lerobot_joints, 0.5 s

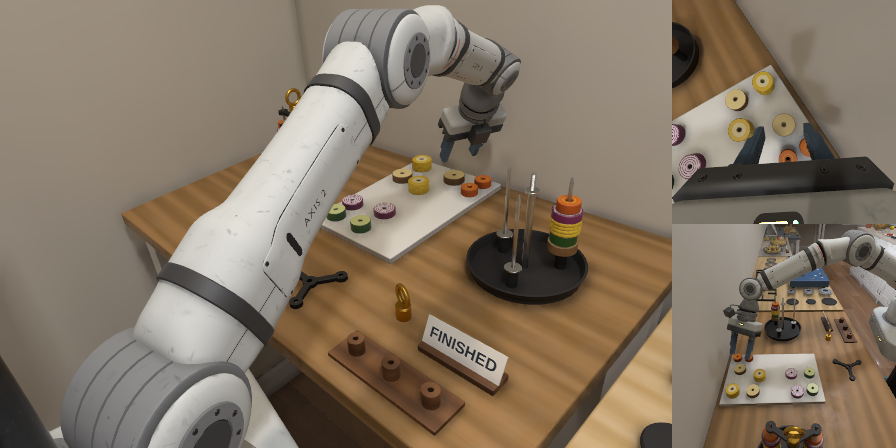R joints -24 58 55 29 51 114, 744 394 949, 14 48 -87, 96 -27 0, 54. Torso joints 500. Base. Camera 72 -319 1393, 39 76 -52, 85 -52 -11
{"j1.pos": -23.8, "j2.pos": 57.6, "j3.pos": 55.3, "j4.pos": 29.5, "j5.pos": 51.0, "j6.pos": 114.2, "grip.pos": 49, "t1.pos": 499.8, "forward.pos": 0.0, "left.pos": 0.0, "turn_left.pos": 0.0}

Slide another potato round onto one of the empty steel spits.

{"j1.pos": -25.1, "j2.pos": 61.0, "j3.pos": 52.3, "j4.pos": 29.0, "j5.pos": 49.7, "j6.pos": 116.3, "grip.pos": 49, "t1.pos": 499.8, "forward.pos": 0.2, "left.pos": 0.0, "turn_left.pos": 0.0}
